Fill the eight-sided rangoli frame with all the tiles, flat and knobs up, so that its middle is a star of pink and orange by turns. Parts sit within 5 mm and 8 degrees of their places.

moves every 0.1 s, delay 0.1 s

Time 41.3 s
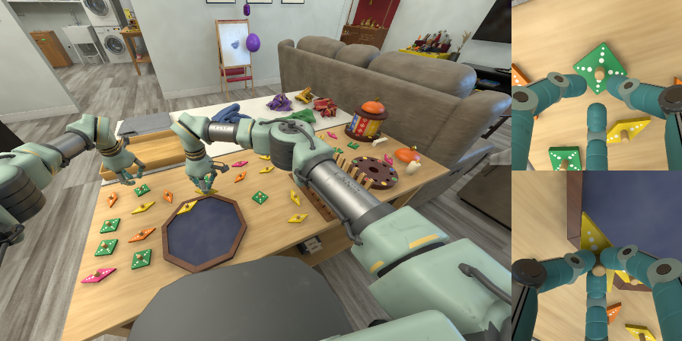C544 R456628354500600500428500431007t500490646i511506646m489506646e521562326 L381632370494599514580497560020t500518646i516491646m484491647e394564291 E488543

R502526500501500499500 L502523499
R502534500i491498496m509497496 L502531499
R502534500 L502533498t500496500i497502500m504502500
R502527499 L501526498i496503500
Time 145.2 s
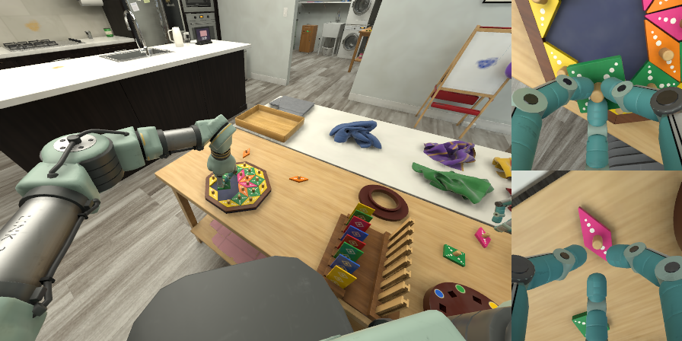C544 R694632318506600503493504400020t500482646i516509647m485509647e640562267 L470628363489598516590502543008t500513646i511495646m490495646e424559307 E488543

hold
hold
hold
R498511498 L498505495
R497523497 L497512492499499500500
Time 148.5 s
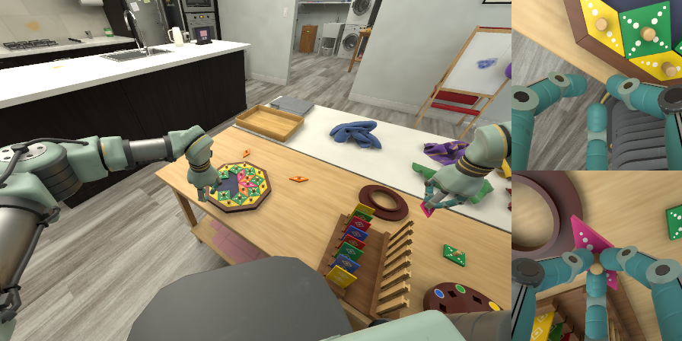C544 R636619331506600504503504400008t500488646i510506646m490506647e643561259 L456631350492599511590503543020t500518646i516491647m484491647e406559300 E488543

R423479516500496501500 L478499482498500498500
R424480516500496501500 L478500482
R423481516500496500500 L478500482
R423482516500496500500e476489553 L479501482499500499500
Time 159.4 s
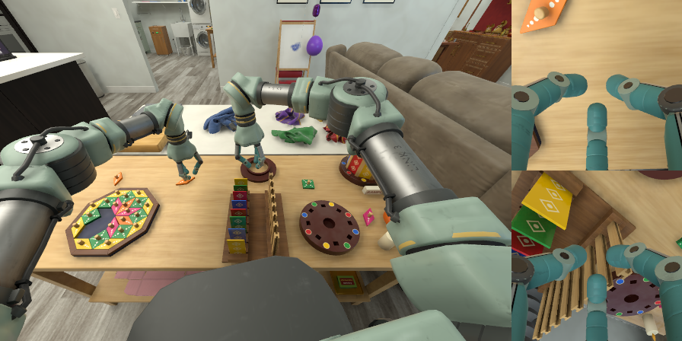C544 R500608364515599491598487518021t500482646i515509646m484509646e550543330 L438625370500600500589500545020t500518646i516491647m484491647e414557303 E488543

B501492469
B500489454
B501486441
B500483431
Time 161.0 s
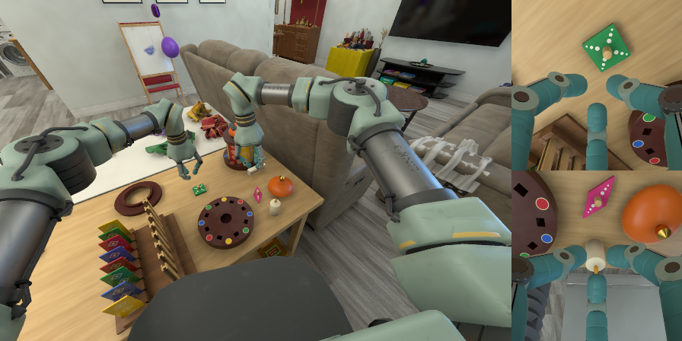C544 R500608364515599491598487518021t500482646i515509646m484509646e550543330 L438625369500600500589500545020t500518646i516491647m484491647e414557303 E488543

hold
hold
hold
hold
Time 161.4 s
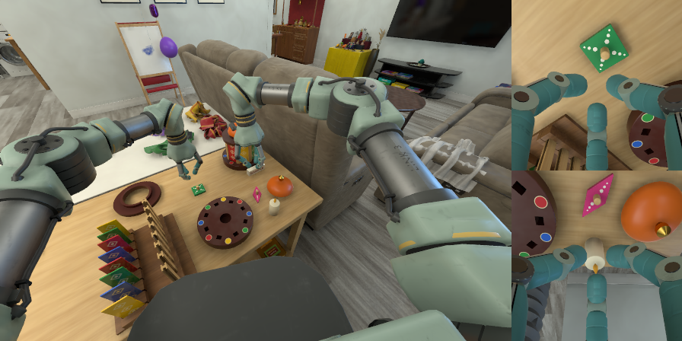C544 R500607364515598491597487518021t500482646i515509646m484509646e551543330 L438625370500600500589500545020t500518646i516491647m484491647e414557303 E488543

hold
hold
hold
R501510498502498500500
R503524498505495500500
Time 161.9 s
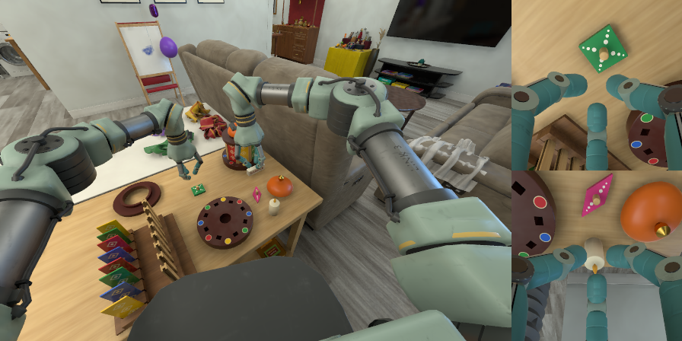C544 R500607364515598491597487518021t500482646i515509646m484509646e550543330 L438625370500600500589500545020t500518646i516491647m484491647e414557303 E488543

R505545498508491500500
R506559497510488500500
R507560497510488500500
R505552497509489500500
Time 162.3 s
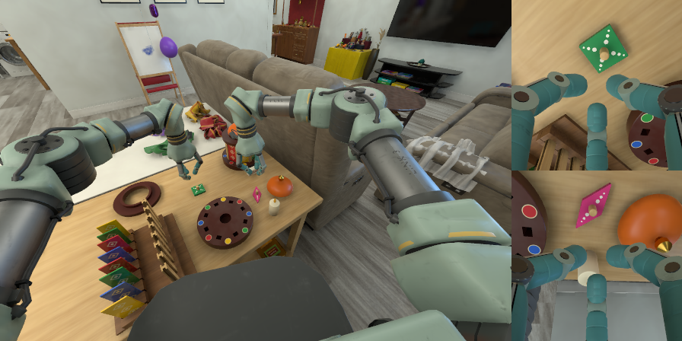C544 R501618364516599499596485524021t500482646i515509646m484509646e553549331 L438625370500600500589500545020t500518646i516491647m484491647e414557303 E488543

R503533497
R502517498
hold
hold
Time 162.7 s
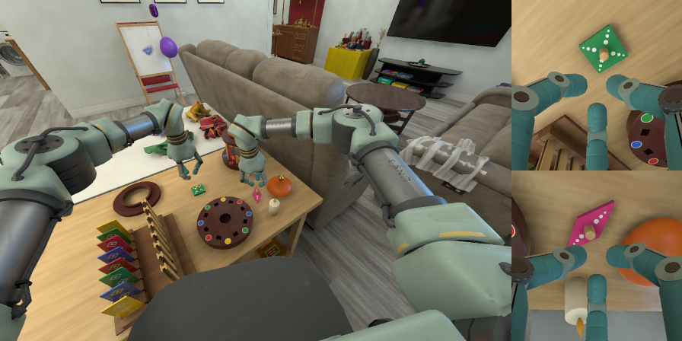C544 R502631364515599508593483532021t500482646i515509646m484509646e556556332 L438625370500600500589500545020t500518646i516491647m484491647e414557303 E488543

hold
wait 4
L501499497
hold
hold
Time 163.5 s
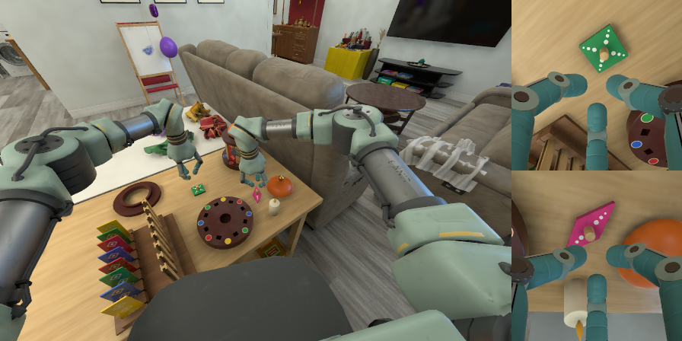C544 R503632364515599508593483532021t500482646i515509646m484509646e556557332 L438625370500600500589500545020t500518646i516491647m484491647e414557303 E488543

L500498498
hold
hold
R500512499 L505512501
R500525500 L508525503
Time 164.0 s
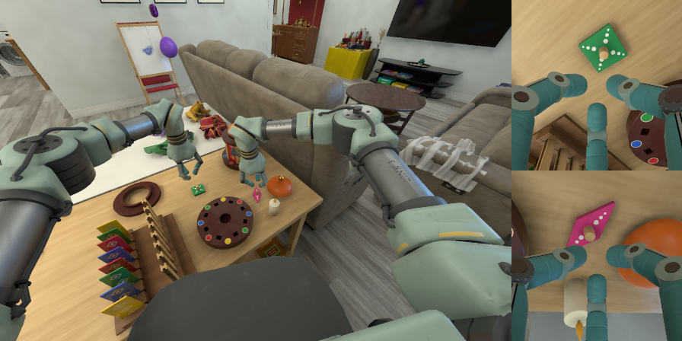C544 R503632364515599508593483532021t500482646i515509646m484509646e556557332 L438625369500600500589500545020t500518646i516491647m484491647e414557303 E488543

R500534499 L509538503
R501534500t500503500i497498500m503498500 L506542502
R501527499t500504500i496498500 L503539500
R501519499501500500500i496498500m503498500 L501535498t500496500i496502500m504502500
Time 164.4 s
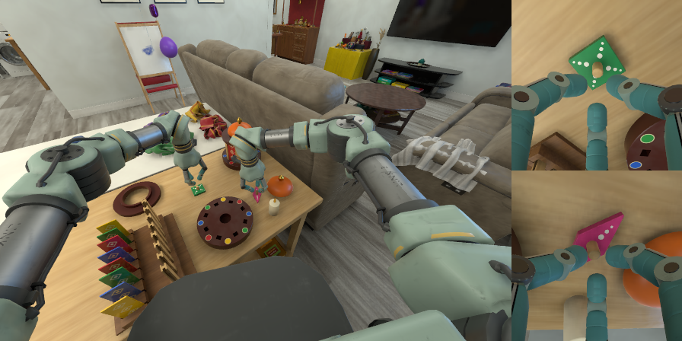C544 R502641364515599508593483532018t500483646i514508647m485509646e555562332 L440636371500600500589500545020t500518646i516491647m484491647e417563304 E488543

R500510499t500504500i496497500m504498500 L500526498t500495500
R500505498t500504500i496497500m504498500 L500518498t500495500i495503500m505502500
Rt500504500i496497500m504498500 L501510498t500495500i495503500m505502500
Rt500500499i497499499m502499499 L501505498t500495500i495503500m505503500
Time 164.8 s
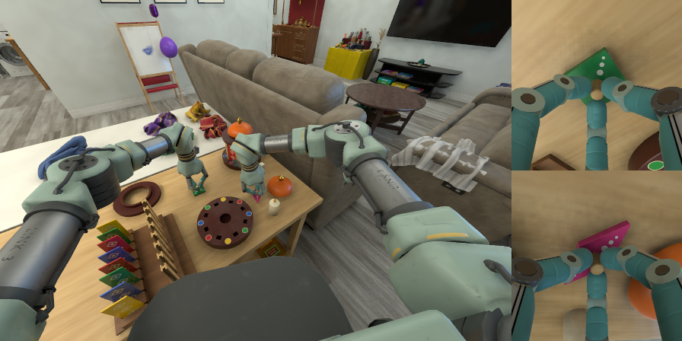C544 R503645364515598508593483532010t500487646i511506647m488507647e555565332 L440644371500600500589500545012t500513647i512493647m488493647e419569305 E488543

Rt500503498i493496496m506496496 Lt500499500i498501499m502502499
Rt500504497i491496494m507495495 L500501498t500497498i493504496m506504496
Ri492496495m507496496 Lt500495496i491505494m508505494
R500498500i493497496 L500499498m508504495
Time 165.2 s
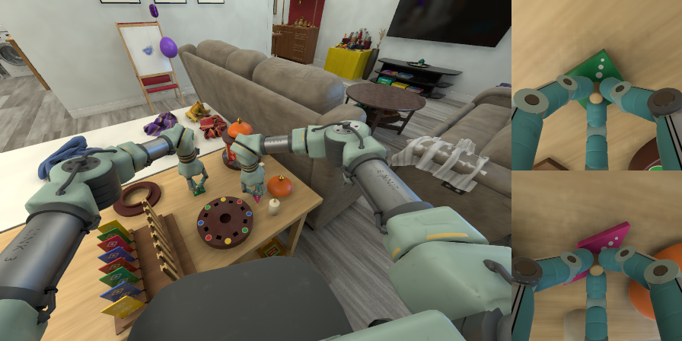C544 R503646364515598508593483532008t500488646i509505646m489506646e555566332 L440645371500600500589500545008t500512647i510494647m489494647e420570305 E488543

R500493500 L500493498m507504496
R500486499 L500486498t500495498i493503496
R500473499 L500473498
R501461498 L501463495
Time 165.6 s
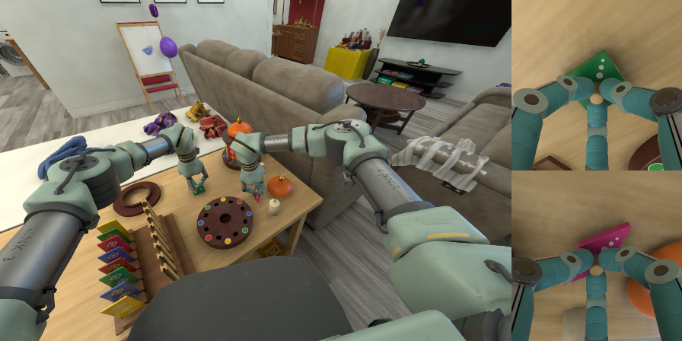C544 R503645364515598508593483532008t500488645i509505646m489506646e555565331 L440645371500600500589500545007t500512646i510495646m489494646e420569304 E488543

R501450494500502501500 L506458482500501500500
R500444489500506501500e507470499 L511459467500502500500
R501449480500513503500 L515462453500503500500
R501458471500519503500 L518463446500503500500
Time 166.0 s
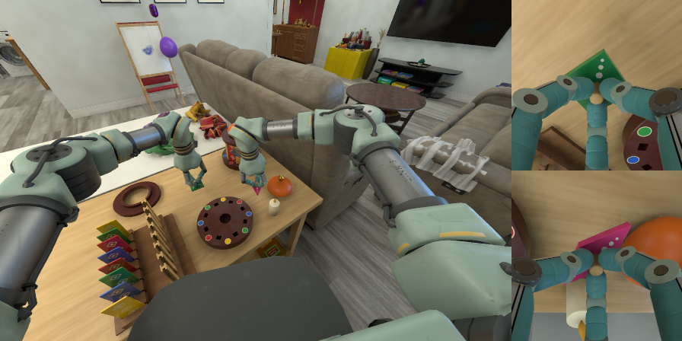C544 R503630363515599508594484529008t500488645i509505646m489506646e557556331 L442632366500600500590500544007t500512646i510495646m489494646e414562303 E488543

R502467464500523504500 L519465443500503500500
R501472461500525504500 L520465441499503500500
R502474460500526504500 L520467441499504500500
R502474460500527504500 L520467440499504500500
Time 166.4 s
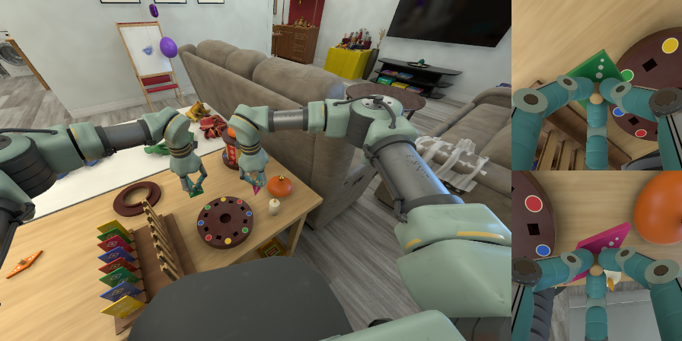C544 R503620354512599506599487510008t500488645i509505646m489506646e562551331 L447623351500600501591500542007t500511646i510495646m489494646e402553297 E488543

R502474460499527504500 L520469440499504500500
R502474459499527504500 L520470440499504499500e485487488
R502474459499527504500 L520472439499504499500
R502475460499526504500 L520473440
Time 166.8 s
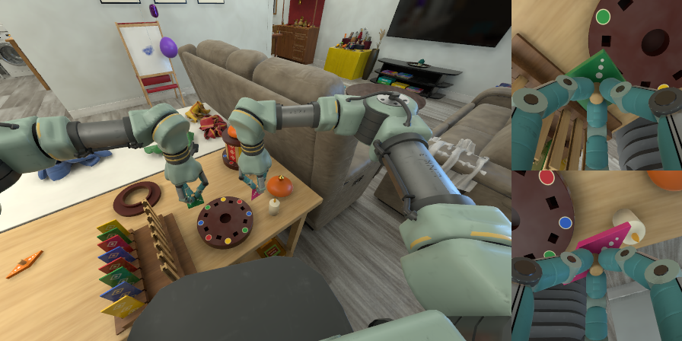C544 R503612341509600502597492478008t500488645i509505646m489506646e567549330 L454613331500600500593500537007t500511646i510495646m489494646e396547293 E488543

R501478465498523503500 L518477447500503500500
R501482472498519502500 L514481456
R501488481499513501500 L510488471
L505493484499501500500
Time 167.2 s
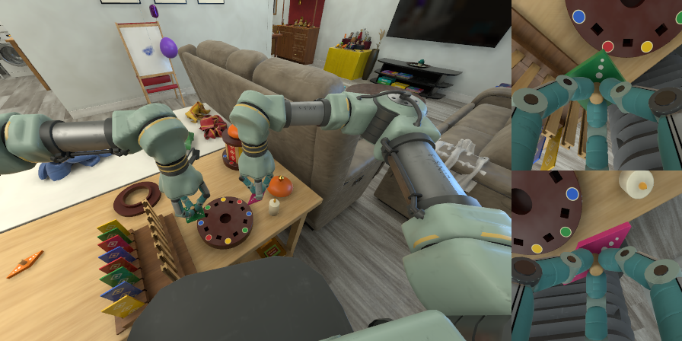C544 R503606331505600499590495456008t500488645i509505646m489506646e570549330 L459606316500600501594500535007t500511646i510495646m489494646e394544290 E488543

hold
hold
hold
hold
hold
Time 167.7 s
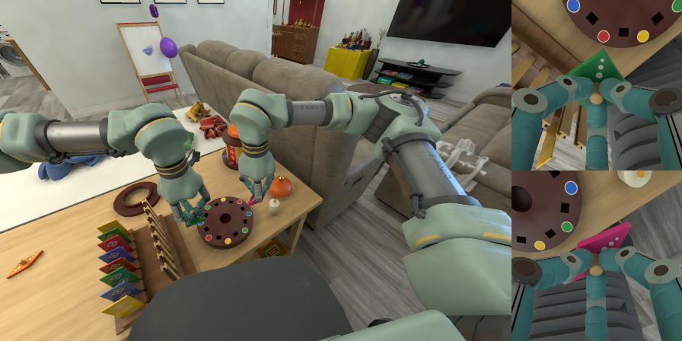C544 R503605329505600499588495452008t500488645i509505646m489506646e570548330 L460605313500600500594500534007t500511646i510495646m489494646e394543290 E488543

hold
R499499499 L501499500
hold
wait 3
B498505501
